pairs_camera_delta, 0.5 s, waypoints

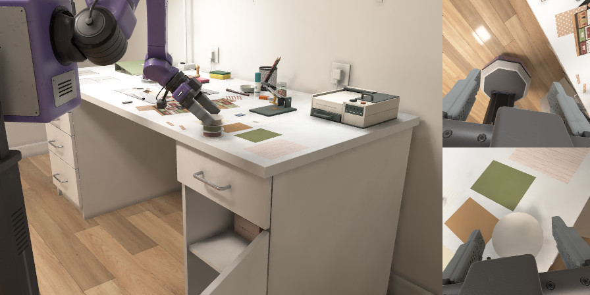R -28 -93 1226, 73 67 11, -15 32 -93, 94. L -438 -414 1392, 0 94 33, 99 4 -9, 94. Camera 1124, 0 -94 -33

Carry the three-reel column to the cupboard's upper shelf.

R: position x=-5 y=+35 z=+13 rotation rx=-1.7 ry=+4.0 rz=-11.2 | L: position x=+0 y=+0 z=+0
